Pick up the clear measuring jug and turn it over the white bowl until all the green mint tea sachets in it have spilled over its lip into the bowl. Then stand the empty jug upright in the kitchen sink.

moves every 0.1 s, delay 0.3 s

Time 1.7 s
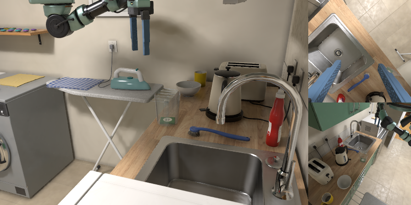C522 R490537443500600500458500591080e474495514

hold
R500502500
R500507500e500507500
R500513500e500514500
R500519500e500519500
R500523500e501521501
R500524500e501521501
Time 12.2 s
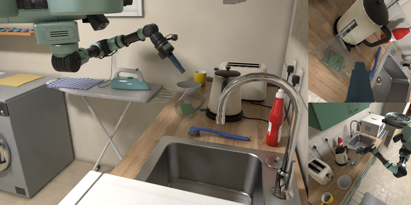C522 R535580542560573467521447418000e433558594

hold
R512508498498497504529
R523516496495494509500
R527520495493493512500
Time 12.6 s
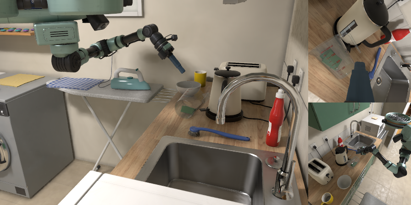C522 R535580542560573468521447418000e433558594

R524521495493492513500
R520520494493491513500
R517519494493490514500
R516518494493490514500
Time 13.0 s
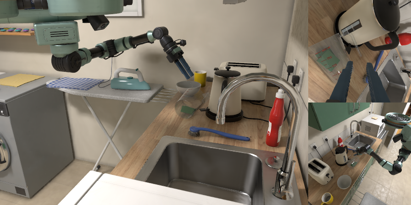C522 R545588540550579466538444426029e445557588

R513517494492490514500
R511517493492491513500
R510518492493491513500
R511524489495493511500
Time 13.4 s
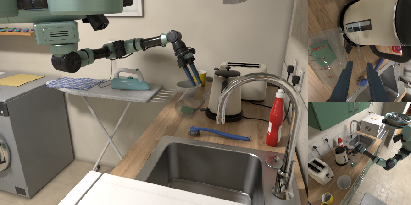C522 R552596537537585463560447440029e457558579

R513529487496495508500
R512528487
R509524489
R506518493
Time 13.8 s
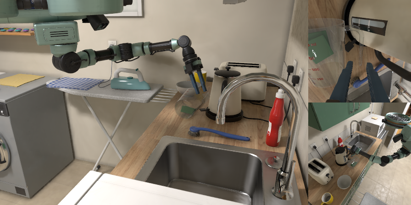C522 R557607532527587459574454451029e466561569

R504512495500499500500
R502506497
hold
hold
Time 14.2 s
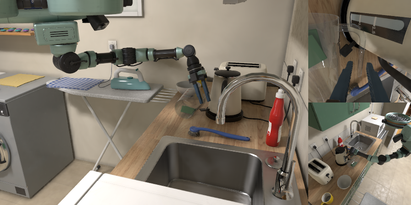C522 R560615529527587459575454452029e468564565

hold
R500499500500500499471
hold
R500500500500500500500
hold
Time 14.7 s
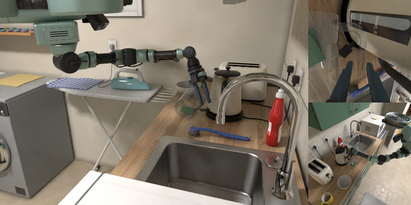C522 R560615528527587459575454452029e468564565

R500499500
R498493499502500499500
R495486497504500498500
R492485495509500495500
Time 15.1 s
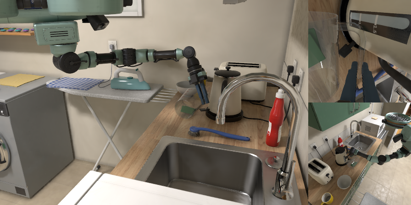C522 R560615528527587459575454452010e468564565

R489488494514501493500
R489491494516501492500
R490494494516500492500
R490496494516500492500
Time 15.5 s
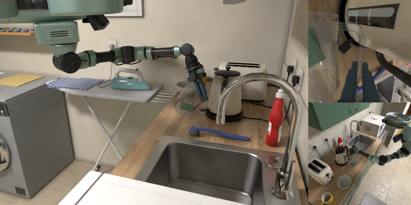C522 R557610527533589468572455447010e464559571

R491497494516500492500
R491498495516500493500
R491499495516501493500
R492500495517501492500
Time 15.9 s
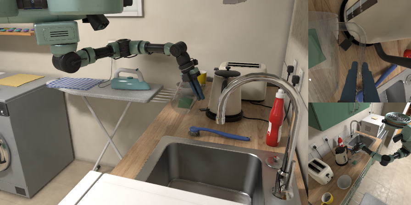C522 R553608524545589490566460437009e462552573

R492500496517500491500
R492501497516500491500
R492502496516500492500
R492503497517500492500
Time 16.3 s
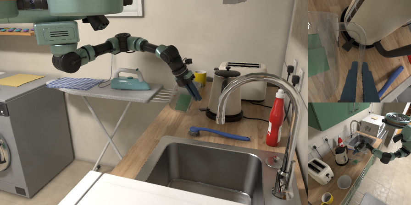C522 R549608522556582511561468427009e463546570

R492504497517500492500
R493506498516500492500
R494507498516500492500
R495507499517500491500
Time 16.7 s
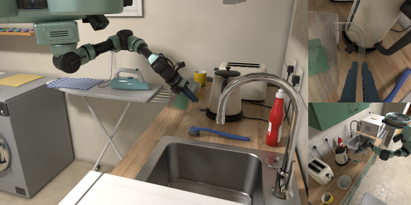C522 R546609521566569530557479420009e467544563

R496508500517500491500
R497510501516500492500
R498512501515500492500
R498516501512500494500
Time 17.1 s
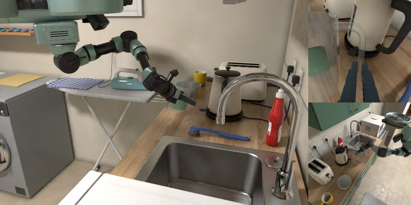C522 R544612520575550544555492417009e473547554

R499520501509500496500
R500518501
R500513500
R499507500
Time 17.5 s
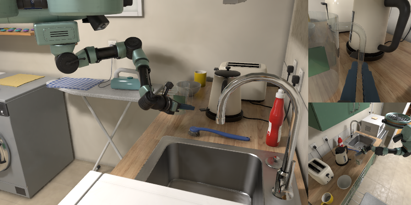C522 R543618520579531552554503416010e477555545

hold
hold
R500500500
R500500500500500500525
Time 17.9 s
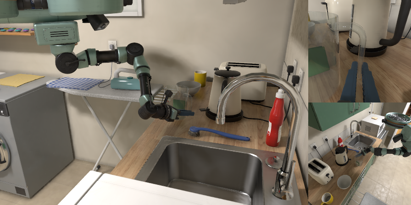C522 R543623521580529553554504416010e477558544

hold
hold
hold
R500500500499500501500
R500500500497500505500
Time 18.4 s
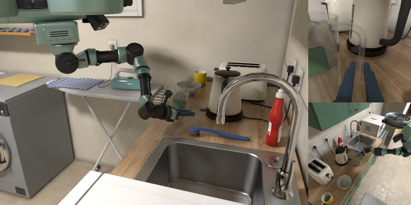C522 R543623521580529553554504416032e477558544

R500499500494500509500
R500498499492500512500
R499498499491500514500
R499498499490500515500
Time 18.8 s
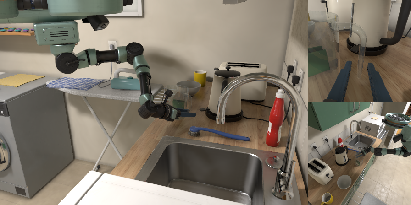C522 R543623520578535552554504416035e477555547

R499497499490499515500
R499497499490499515500
R499497499490500515500
R498497499491500515500
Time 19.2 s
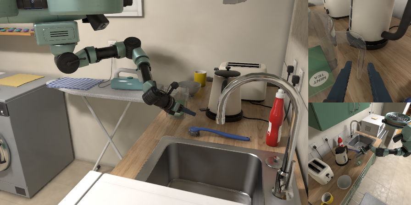C522 R542622520568558546554504416035e474550554

R498497498491500515500
R499497498491500513500
R499497498492500511500
hold
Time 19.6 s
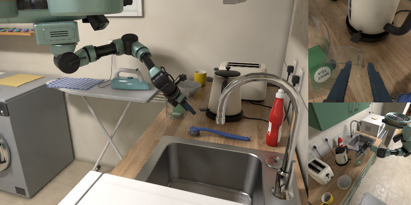C522 R541621520552577537553504415035e471548558

R499500500499500502500
hold
hold
hold
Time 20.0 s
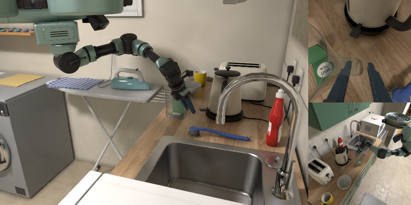C522 R541620519541586529553504415035e471548559

hold
R500500500500500500466
hold
hold
hold
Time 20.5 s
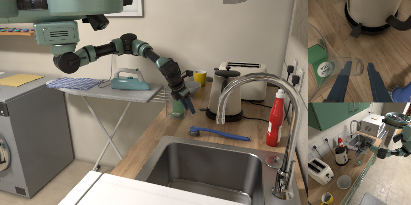C522 R541620519541587529553504415028e471548559

hold
hold
R500496500
R500488500
R500476503500500500500
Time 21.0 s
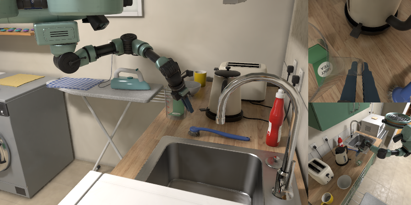C522 R541620519541587529553504415010e471548559

R500464506499500499500
R501457512496499497500
R502455519492498495500
R504457526489497493500
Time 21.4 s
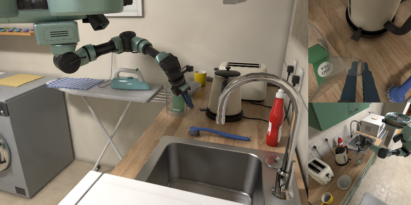C522 R541610520542587528553502415010e468543561

R506462530487497491500
R510466531486498490500
R512471530486498490500
R513476529486498490500
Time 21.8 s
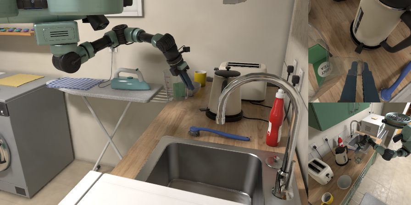C522 R543592531550585515555483418010e457537574

R514479528486498490500
R515482528486498489500
R516485527486498489500
R517487527486499489500
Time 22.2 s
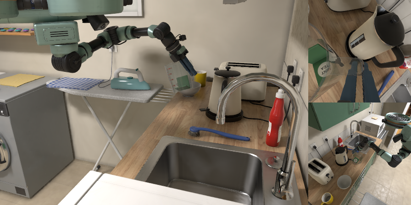C522 R549581543562578498553457427010e446542585

R518488528486499489500
R519490529486498489500
R519492530486498489500
R518494528488498490500
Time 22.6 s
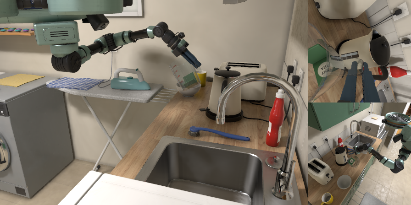C522 R556575555574565484545434440010e440552591

R516495525489498491500
R511497517492499494500
R505499509
R501500502500500499500
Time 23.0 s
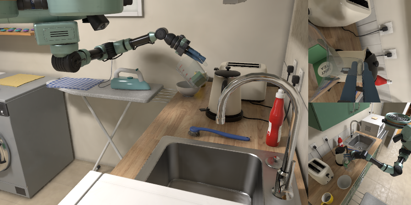C522 R564572568584549474535417456010e439563591

hold
hold
R505499509496499497500
R510499518491499493500
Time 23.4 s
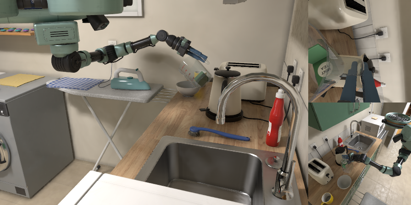C522 R566572570585545473532415459010e440565591

R511501524488500491500
R510502526488500489500
R507502527487499489500
R504501527486499489500
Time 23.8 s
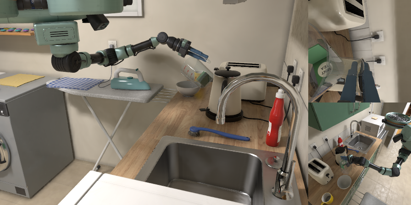C522 R569572576588535469525408469010e441572589

R500496527487499489500
R497492526487500489500
R493489525486500489500
R490490523486500489500
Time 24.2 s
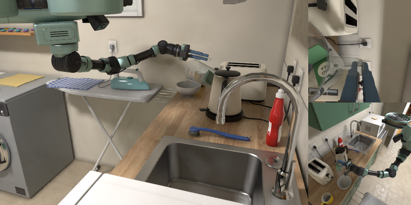C522 R571572588593512465509401489010e443582585

R487492523487499488500
R484494522487499488500
R482495521486500489500
R482495521486500489500
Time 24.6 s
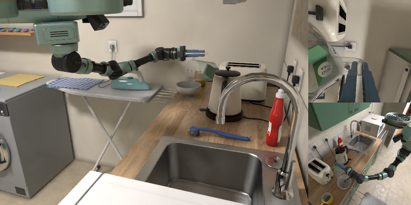C522 R567568599593489465492401510010e445587582

R482497521487500489500
R483500521487500489500
R485500519488500490500
R487501516490500491500
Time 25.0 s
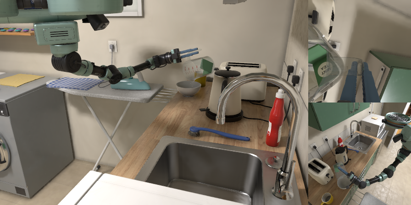C522 R559566609589467470476408530010e444592580

R492501509494500495500
hold
hold
R500499500
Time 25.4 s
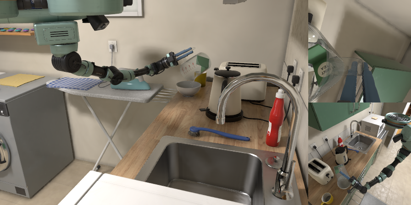C522 R554567615584452476465417543010e446592579

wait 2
R496501506495498497500
R493503512491495495500
R491505514489494494500
R489506514488493493500
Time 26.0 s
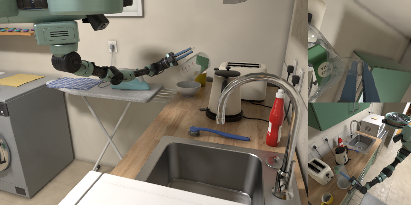C522 R554567616584452476465417543010e446593578

R488508514487492492500
R488510513486492492500
R487511512486493493500
R487512511487493493500
